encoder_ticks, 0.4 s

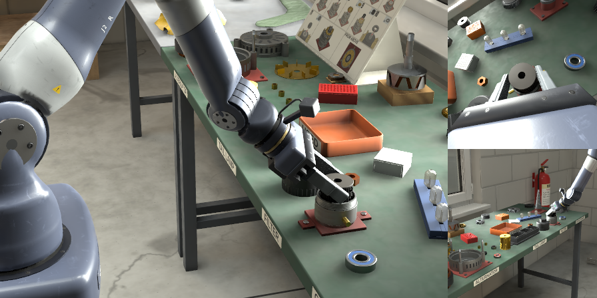R joints -24 52 102 -116 34 -30, 580 107 69, 74 -22 -64, -30 -96 -1, 56. Torso joints 462. Camera 121 -892 649, 23 87 -43, 97 -26 0
1778,2634,3211,730,2431,1702,56,462

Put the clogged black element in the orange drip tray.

1779,2618,3213,748,2425,1679,44,462
